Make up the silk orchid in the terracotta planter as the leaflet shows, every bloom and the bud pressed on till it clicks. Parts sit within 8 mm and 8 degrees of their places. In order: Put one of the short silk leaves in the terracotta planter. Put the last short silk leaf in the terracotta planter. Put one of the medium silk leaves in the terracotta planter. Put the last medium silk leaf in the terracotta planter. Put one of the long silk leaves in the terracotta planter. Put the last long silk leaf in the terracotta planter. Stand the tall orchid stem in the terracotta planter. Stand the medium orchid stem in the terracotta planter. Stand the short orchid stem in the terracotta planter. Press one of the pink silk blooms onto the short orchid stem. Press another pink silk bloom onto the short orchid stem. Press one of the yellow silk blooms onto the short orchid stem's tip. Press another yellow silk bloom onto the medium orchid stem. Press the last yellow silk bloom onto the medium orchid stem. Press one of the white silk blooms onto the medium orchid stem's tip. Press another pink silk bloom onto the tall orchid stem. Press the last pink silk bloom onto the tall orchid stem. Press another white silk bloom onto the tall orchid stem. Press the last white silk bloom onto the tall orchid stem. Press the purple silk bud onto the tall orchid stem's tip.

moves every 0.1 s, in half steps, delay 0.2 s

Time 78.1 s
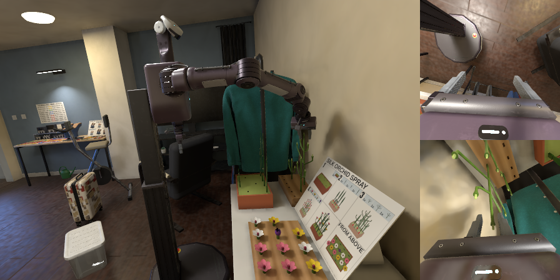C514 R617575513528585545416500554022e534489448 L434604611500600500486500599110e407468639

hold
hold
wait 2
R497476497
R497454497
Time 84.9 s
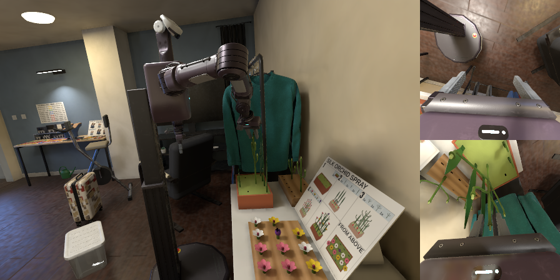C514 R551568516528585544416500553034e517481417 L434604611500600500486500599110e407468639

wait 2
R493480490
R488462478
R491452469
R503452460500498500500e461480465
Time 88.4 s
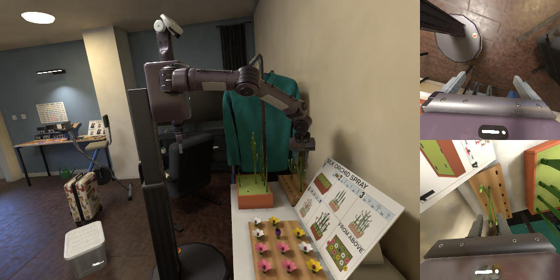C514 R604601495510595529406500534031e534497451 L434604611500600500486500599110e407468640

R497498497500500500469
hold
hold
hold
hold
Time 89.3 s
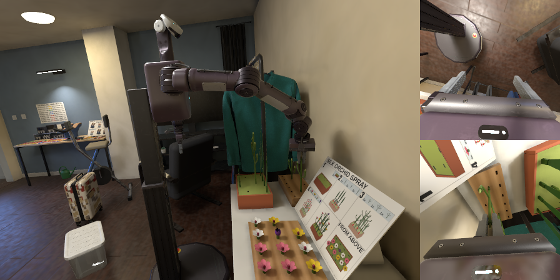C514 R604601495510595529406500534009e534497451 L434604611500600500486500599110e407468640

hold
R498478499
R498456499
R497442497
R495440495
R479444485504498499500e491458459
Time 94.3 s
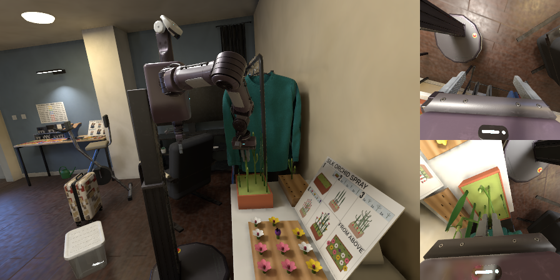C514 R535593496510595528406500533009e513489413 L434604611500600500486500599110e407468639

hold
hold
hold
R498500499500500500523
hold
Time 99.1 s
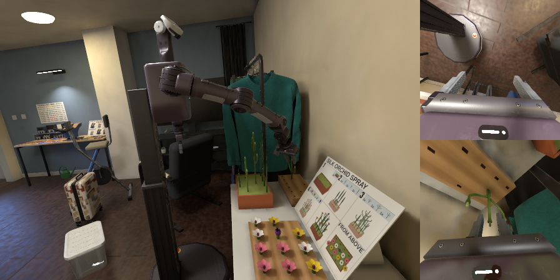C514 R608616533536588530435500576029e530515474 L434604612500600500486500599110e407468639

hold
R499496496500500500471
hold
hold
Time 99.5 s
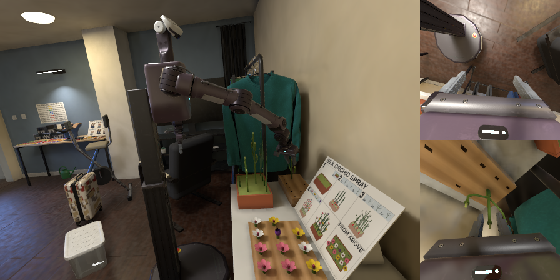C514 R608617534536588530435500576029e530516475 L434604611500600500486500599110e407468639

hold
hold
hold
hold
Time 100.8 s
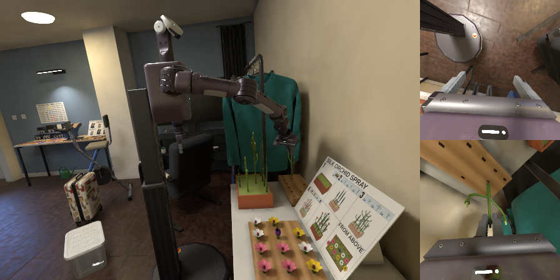C514 R606597532535588531434500575009e534500460 L434604612500600500486500599110e407468639

R446408492502486499500e492446440
R436412501505488496500e490450441
R427422512507488494500e486464448
R420434524509490493500e487476460
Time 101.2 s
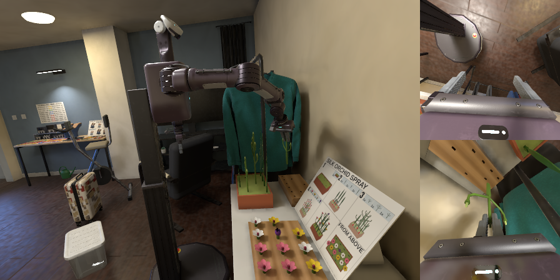C514 R596576530533587535427500568009e533488445 L434604611500600500486500599110e407468639

R415448536510494493500e491484474
R410458542510496493500
R409468546509498493500
R408478549505502496500
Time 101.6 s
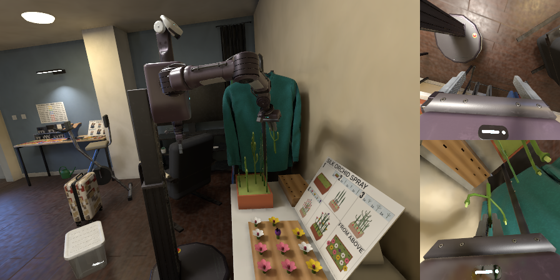C514 R578562537536583543423500563009e530484438 L434604611500600500486500599110e407468639

R406490549502504499500e516496541
R408502544500506500500e516496551
R415520532497510503500e516510558
R427540514495512505500e515518554
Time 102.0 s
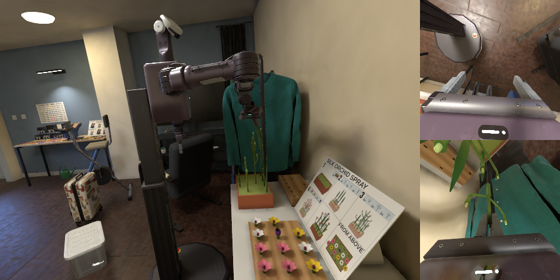C514 R558559548538581545424500565009e533484445 L434604611500600500486500599110e407468639

R442564491493510506500e508526537
R457580473492510508500e503536520
R470590459494510508500e498544501
R479592454494508508500
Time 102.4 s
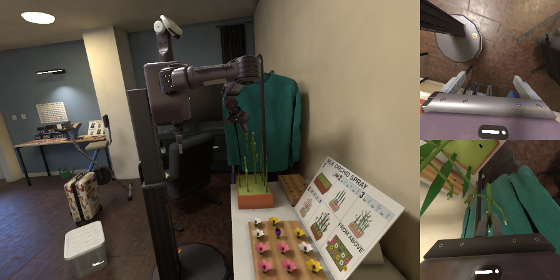C514 R543570550539584538430500571009e535489453 L434604612500600500486500599110e407468639

R488582456495506505500
R494566462497506505500
R495548476497504503500e496522495
R497530488e499510504
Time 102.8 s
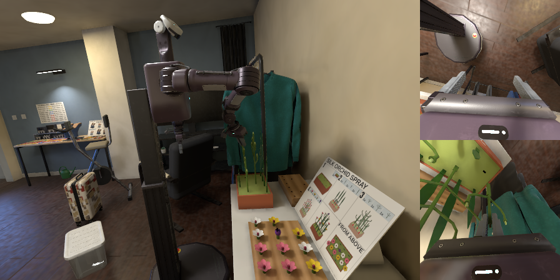C514 R540589540536588532434500575009e533499450 L434604611500600500486500599110e407468639

R496514495e501504502
hold
hold
hold
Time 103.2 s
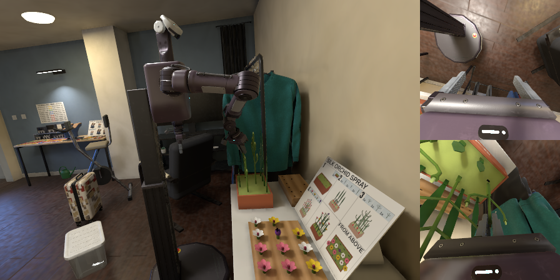C514 R539595538536588530435500576009e533500450 L434604612500600500486500599110e407468639

hold
hold
hold
R500508500
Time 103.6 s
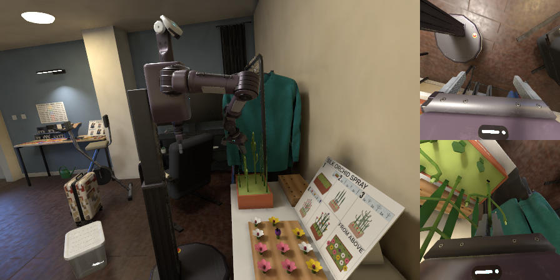C514 R539595538536588530435500576009e533500450 L434604611500600500486500599110e407468639

R500516500
R499518498
R499516496
R499516498
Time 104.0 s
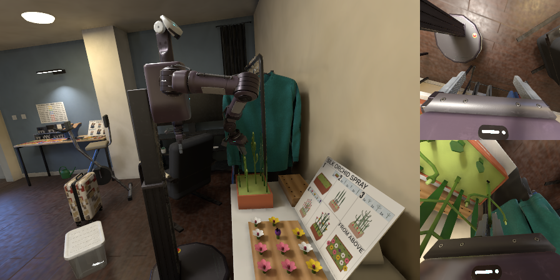C514 R540599539536588530435500576009e533502451 L434604611500600500486500599110e407468639

R498518499
R498522499
R499526496e500508506
R499528496e498510509
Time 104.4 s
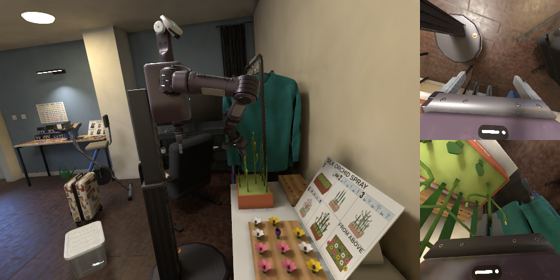C514 R540603539536588530435500576009e532505451 L434604611500600500486500599110e407468639

R499528498e498512509
R498524499
R498516499
hold
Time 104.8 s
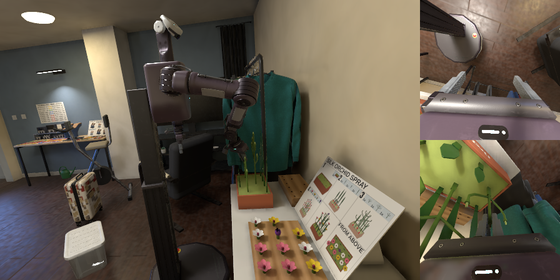C514 R540609539536588530435500576009e532507453 L434604611500600500486500599110e407468639

hold
R499500496501500502500
hold
hold
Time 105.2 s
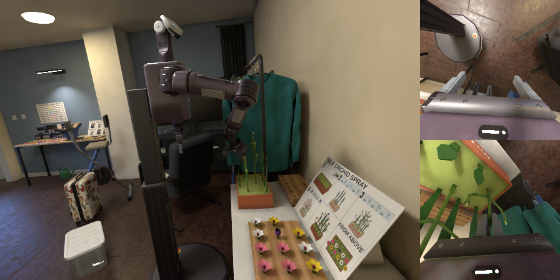C514 R540610539535588531435500576009e532507453 L434604611500600500486500599110e407468639

R498500499500500500521
hold
hold
hold
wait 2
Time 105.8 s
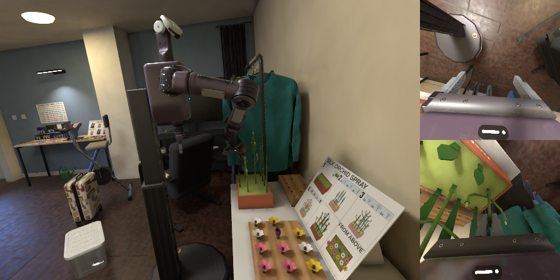C514 R540610539535588531435500576020e532507453 L434604611500600500486500599110e407468639

hold
hold
hold
hold
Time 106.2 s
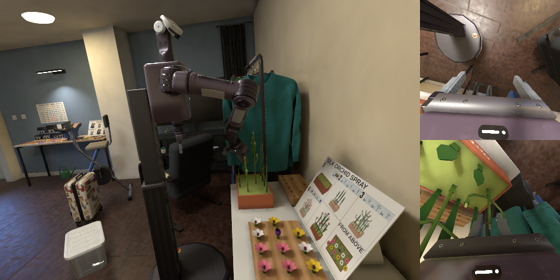C514 R540610539535588531435500576030e532507453 L434604611500600500486500599110e407468639

R492480492
R483464484
R472460473500502500500
R460466461500506500500e498484469
R449484444501510498500e492492463
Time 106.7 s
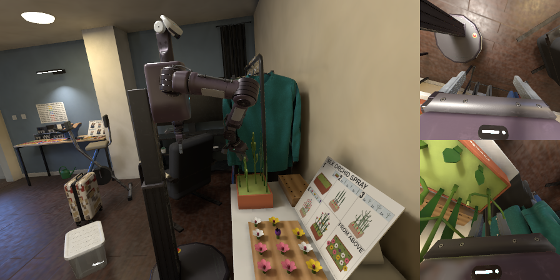C514 R537605537535588531435500576030e532505449 L434604612500600500486500599110e407468639

R442502427501514498528e485500452
R443516414501518498500e476510442
R450526410501518498500e463518425
R463532404501518498500e452516416
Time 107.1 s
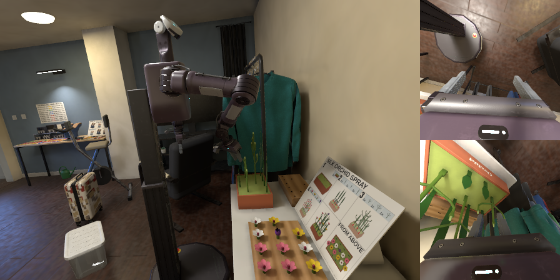C514 R526603523539588528442500582030e528504438 L434604611500600500486500599110e407468639

R476532401501518498500e446508417
R489532399501518498500e443504422
R499532399501520498500e436506426
R507530398503518495500e426506427
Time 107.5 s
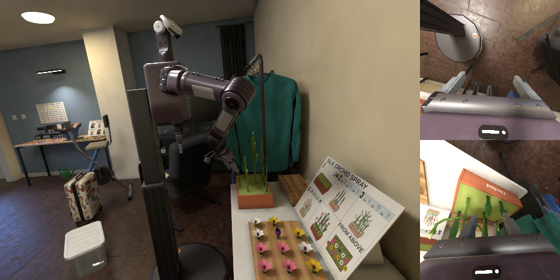C514 R519610502544587522454500589058e516507420 L434604611500600500486500599110e407468639

R506530396503518495500e416504430
R506528396501518496500e414500439
R507528398501518496500e420496450
R506528396501518496500e427494460
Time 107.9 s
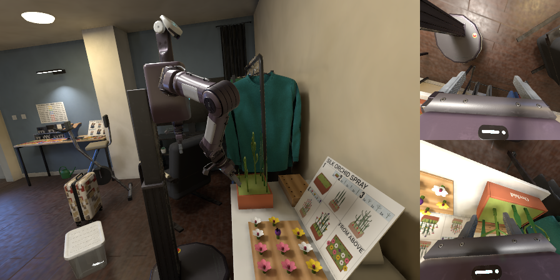C514 R520617476549586516469500595058e498508404 L434604611500600500486500599110e407468639

R505528397501518496500e437490468
R505528397501518498500e450490479
R505528397501518498500e464484483
R506528396501518498500
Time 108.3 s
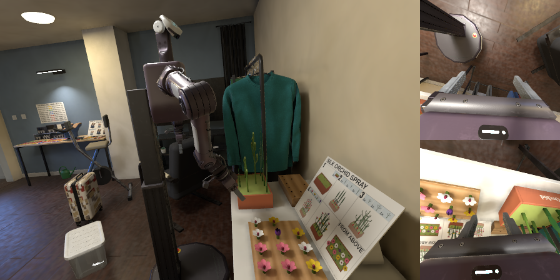C514 R522623456553584510481500598058e484506397 L434604611500600500486500599110e407468639

R507528398499518496500
R507528398499518496500
R505528399499518498500
R505528407499516498500
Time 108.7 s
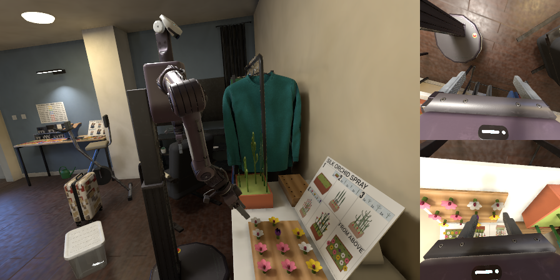C514 R523630433555583503495500600058e481504396 L434604611500600500486500599110e407468639

R504526416499514498500
R506522434499512498500
R506518455499508498500
R506516478499504498500
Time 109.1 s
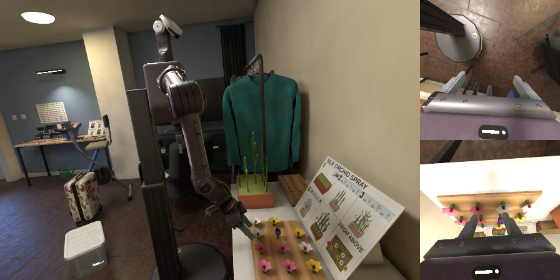C514 R525637411557582496508500600058e480506396 L434604611500600500486500599110e407468639

R506514492
R506506500
hold
hold
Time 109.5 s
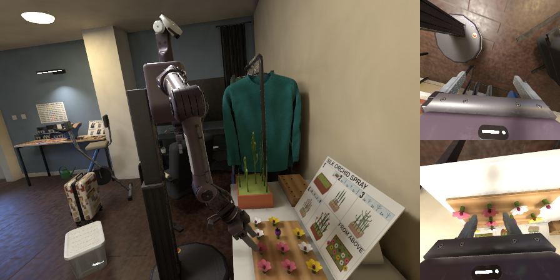C514 R527640408557582495509500600058e482509397 L434604611500600500486500599110e407468639

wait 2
R500500500 B500500499
R505500505 B500500496
R513498511500498500500 B499500493
R518498513500494500500 B498500489
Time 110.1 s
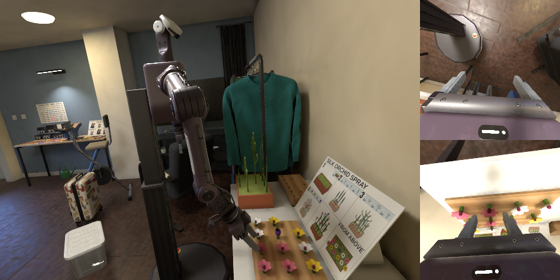C514 R527640408557582494510500600058e481509397 L434604611500600500487500599110e408468639

R524498518500494500500 B498501486
R527500521500494500500 B498501483
R533498525500492500500 B498501482
R534498527500492500500 B497501480
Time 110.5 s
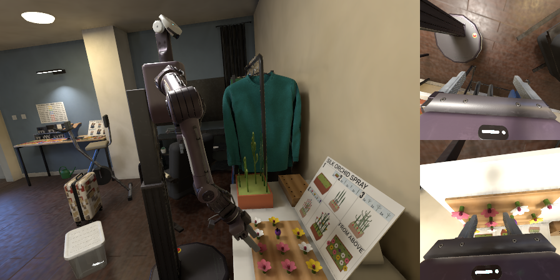C514 R527640408557582494510500600058e477509396 L437604611500600500490500600110e412468641

R537498527500492500500 B497501479
R535498526500492500500 B497501479
R533498524500492500500 B498501480
R531500524500492500500 B498501481
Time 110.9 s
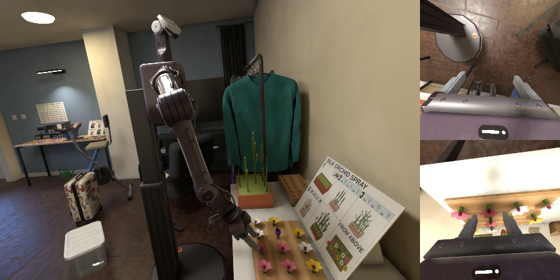C514 R527640408557582494510500600058e470510395 L442604611500600500497500600110e418468642

R529500523500494500500 B498501483
R525498517500494500500 B498501485
R519498513 B498500488
R511498510500496500500 B499500492
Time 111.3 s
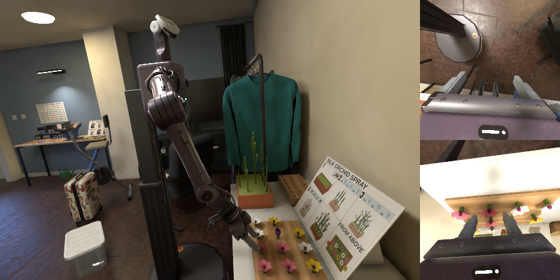C514 R527640408557582494510500600058e465512395 L446604611500600500503500600110e424468643

R505498506 B500500496
hold
hold
hold
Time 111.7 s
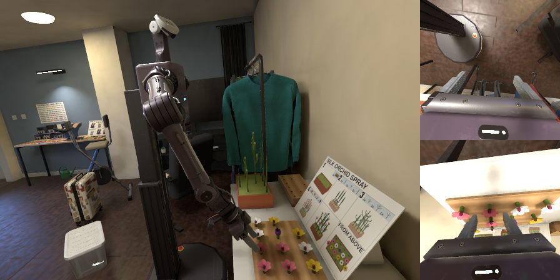C514 R527640408557582495510500600058e464512394 L447604611500600500504500600110e426468643

hold
R504508500
R513518498
R515524499
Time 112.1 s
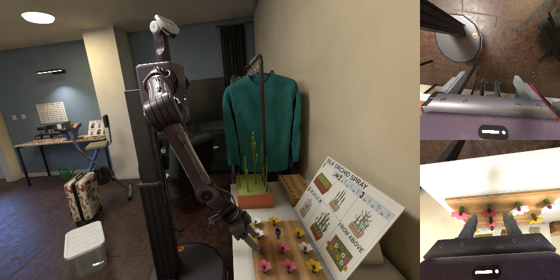C514 R528640408557582494510500600058e464513395 L447604611500600500504500600110e426468643

R516524497
R513520498
R507512501
R502504499
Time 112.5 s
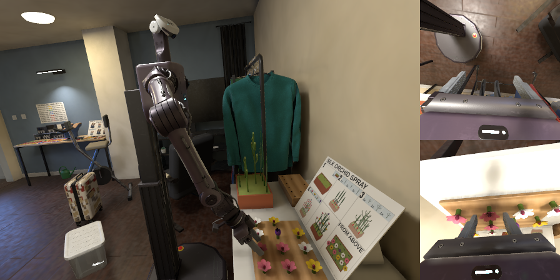C514 R531645408557582495510500600058e468518398 L448604611500600500504500600110e426468643

hold
hold
R498500501500500500460
R498500501500500500460
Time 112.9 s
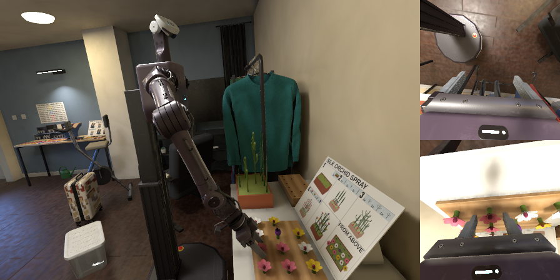C514 R532646407557582495510500600058e468519398 L447604611500600500504500600110e426468643

R498498501500500500460
R498498501
R498498501499500498490
R498498501499500498490
R498500501500500500490
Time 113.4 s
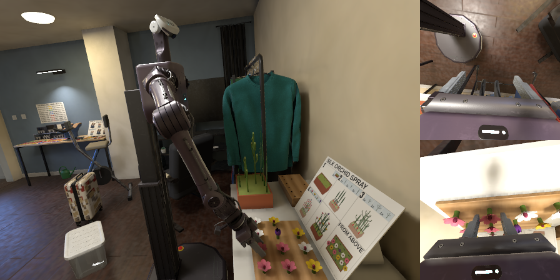C514 R532646408557582494510500600047e468519398 L447604611500600500504500600110e426468643

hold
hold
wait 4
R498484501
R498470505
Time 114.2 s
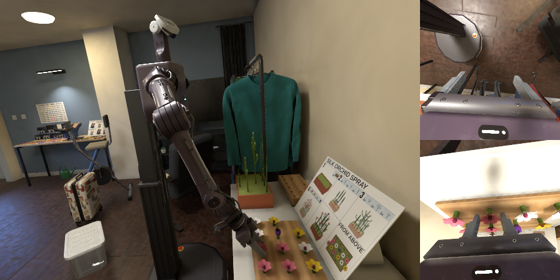C514 R532647408557582494510500600047e468519398 L447604611500600500504500600110e426468643

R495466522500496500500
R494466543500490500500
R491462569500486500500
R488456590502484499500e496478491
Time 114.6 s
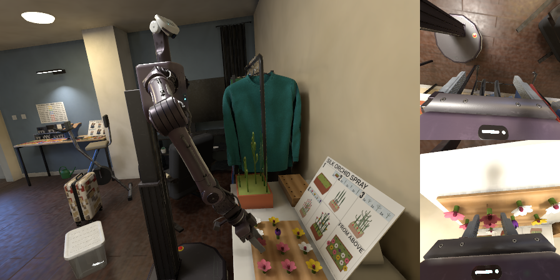C514 R531640413557582496506500600048e466514395 L447604611500600500504500600110e426468643

R485452598502482499500e499482494
R484452601500480500500e500486496
R485454603500480500500
R487456602500480500500
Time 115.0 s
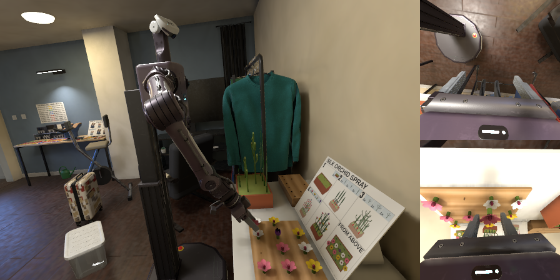C514 R529630434557582504492500600047e465510394 L447604611500600500504500600110e426468643

R487456602499480498500
R487454602501480497500
R487454602502480499500
R487454602500480500500e528508511
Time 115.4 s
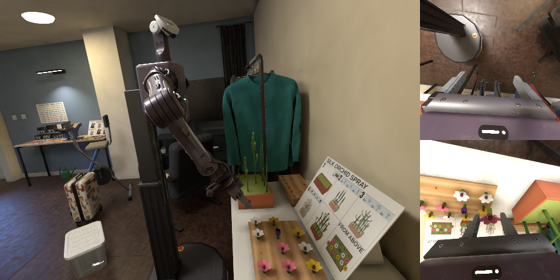C514 R526621454557582512479501598047e466510394 L447604611500600500504500600110e426468643

R482452600500480500500e530508512
R476450598500482500500e528510513
R480450596500482500500e534516519
R485452598500482500500e541520525
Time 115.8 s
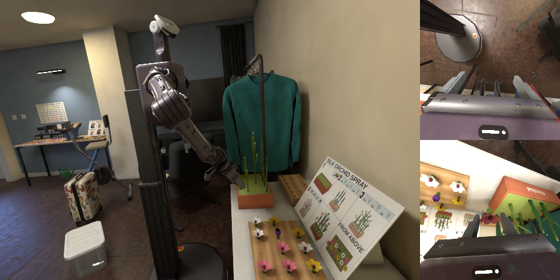C514 R523611476554582520464500593047e472512397 L448604611500600500504500600110e426468643

R492460604500480500500e550528534
R500466606500478500500e559530545
R509472607501476502500e565530555
R519478604501476502500e565532564
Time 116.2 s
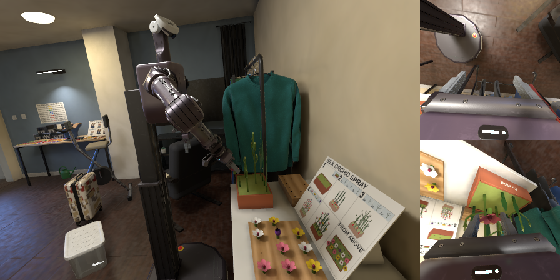C514 R521601499551582528451501587047e483518405 L447604611500600500504500600110e426468643

R528486604500476500500e562532572
R532492602500476500500e558528579
R537496600500474500500e555520582
R543500597501474502500e549514583
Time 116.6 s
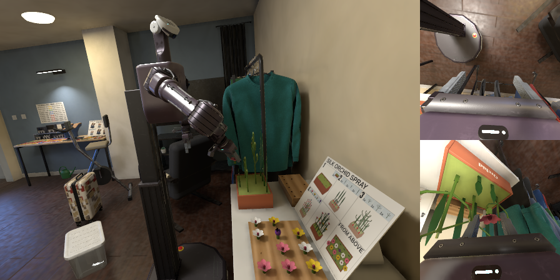C514 R526597523544582537436500576047e497525421 L448604611500600500504500600110e426468643

R544506590501476502500e542508582
R541510580500478500500e535504576
R532510562501484497500e525502561
R524510544502488499500
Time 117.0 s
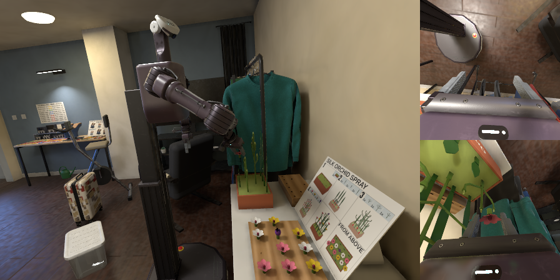C514 R536598544536582544422500563047e506527439 L448604611500600500504500600110e426468643

R512514521
R502516504500498500500
R496510497
hold
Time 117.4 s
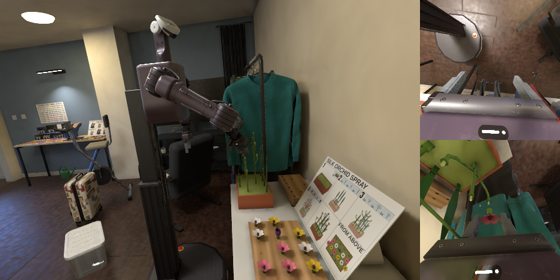C514 R541601553532582547418500557047e508528445 L448604611500600500504500600110e425468643

hold
hold
hold
hold
hold
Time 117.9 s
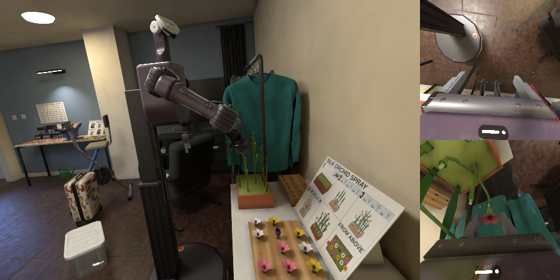C514 R541602553532582547418500557047e508528445 L447604611500600500504500600110e425468643

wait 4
R500502500
R500506500
R499506498
hold
R498502496
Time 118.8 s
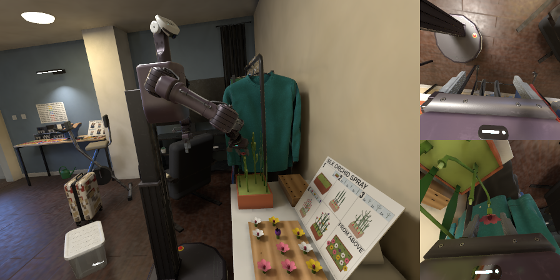C514 R541603553532582547418500557047e508528446 L447604611500600500504500600110e425468643

R498504496
R497504499
R497504499
R499506498
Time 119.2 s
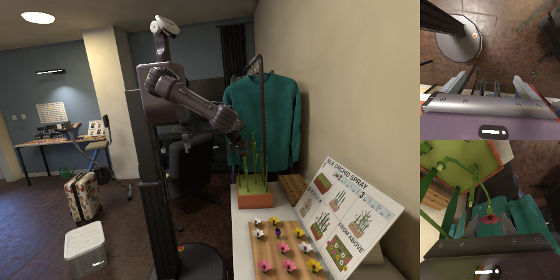C514 R541604553532582547418500557047e508529446 L447604611500600500504500600110e425468643

R499504498
hold
hold
hold
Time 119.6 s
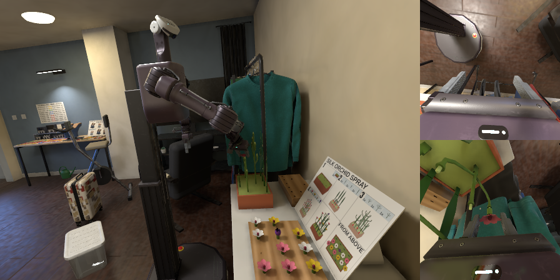C514 R541605553532582547418500557047e508529446 L447604611500600500504500600110e425468643

R497506499
R496512500
R496514500
R496518497
R496520495
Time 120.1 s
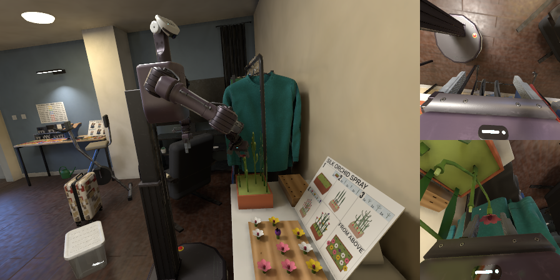C514 R541607554532582547418500557047e507530447 L447604611500600500504500600110e425468643

R495522494
hold
hold
R495510489
